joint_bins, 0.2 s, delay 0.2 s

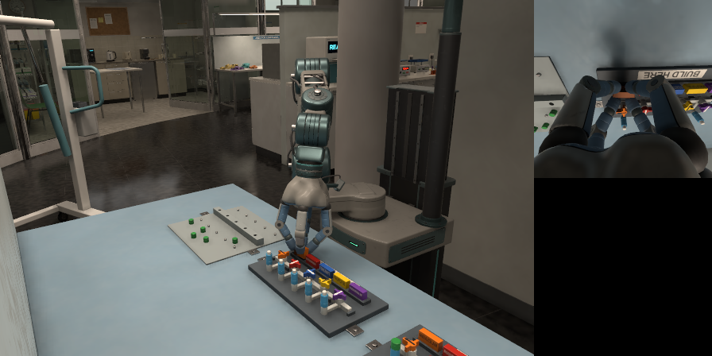R joints 24 -82 -1 116 10 56 1, 432 203 47, 17 8 -98, 66 73 17, 18, tips 0 -18 157, 19 0 157, 0 19 157, -19 0 157. Torso joints 497. Base. Camera 928 916 502, -47 -82 -32, -86 51 -3

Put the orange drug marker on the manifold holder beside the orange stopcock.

123 144 142 111 111 146 132 5 128 128 128 128 128 128 128 128 128 128 128 128 128 128 128 128
